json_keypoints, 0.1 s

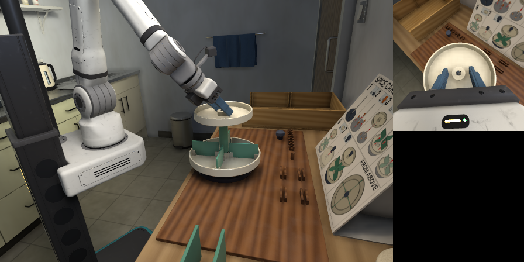R 280 -387 210, 65 -15 -74, -23 -97 0, 50. Base. Camera -226 -860 428, 60 71 -38, 74 -67 -8
{"arm": {"points": [201.5, -368.3, 298.9, 287.8, -352.6, 209.7, 271.7, -421.1, 209.9]}, "base": [0.0, 0.0, 0.000]}

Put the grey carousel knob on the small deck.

{"arm": {"points": [199.4, -367.9, 302.9, 285.6, -352.0, 213.6, 269.6, -420.6, 213.7]}, "base": [0.1, 0.0, 0.000]}
